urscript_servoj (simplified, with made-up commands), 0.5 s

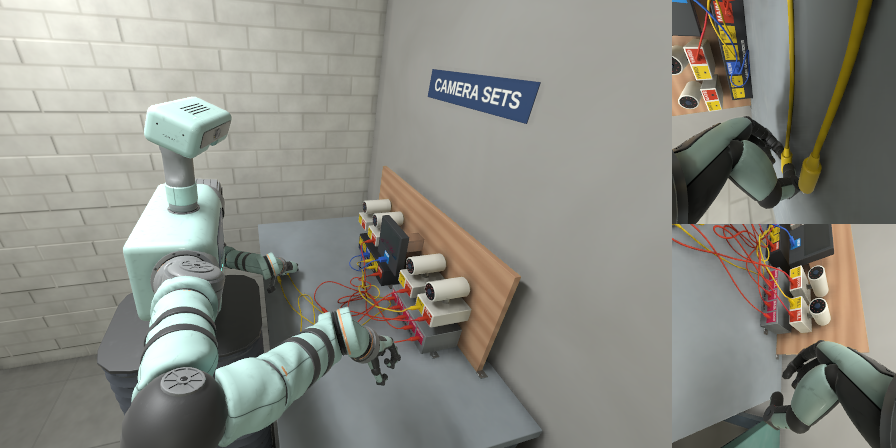R joints 78 107 -88 135 59 -43 33, 421 -361 193, 31 -37 -87, 77 64 0, 11, tips 14 22 91, 15 56 92, 5 36 62. L joints -3 26 -42 129 11 -141 79, 282 274 3, -13 69 -71, -98 -18 1, 2, tips 15 -28 90, 15 -48 91, 5 -37 59. Torso joints 298. Base. Camera 174 -728 779, 25 84 -48, 96 -26 5
right: servoj([1.3619, 1.8740, -1.5420, 2.3520, 1.0299, -0.7485, 0.5837])
right: rq_move(219)
right: set_thumb([0.014, 0.022, 0.091])
right: set_index([0.015, 0.056, 0.092])
right: set_middle([0.005, 0.036, 0.062])
left: servoj([-0.0512, 0.4497, -0.7252, 2.2590, 0.1936, -2.4578, 1.3781])
left: rq_move(247)
left: set_thumb([0.015, -0.028, 0.090])
left: set_index([0.015, -0.048, 0.091])
left: set_middle([0.005, -0.037, 0.059])
set_torso([0.298])
set_base([0.000, 0.000, 0.0000])

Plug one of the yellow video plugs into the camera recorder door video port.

right: servoj([1.3619, 1.8729, -1.5420, 2.3510, 1.0304, -0.7488, 0.5835])
right: rq_move(220)
right: set_thumb([0.015, 0.023, 0.091])
right: set_middle([0.005, 0.037, 0.061])
left: servoj([0.0104, 0.4159, -0.6137, 2.2934, 0.2636, -2.4987, 1.2693])
left: rq_move(255)
left: set_thumb([0.015, -0.034, 0.087])
left: set_index([0.016, -0.041, 0.088])
left: set_middle([0.005, -0.037, 0.055])
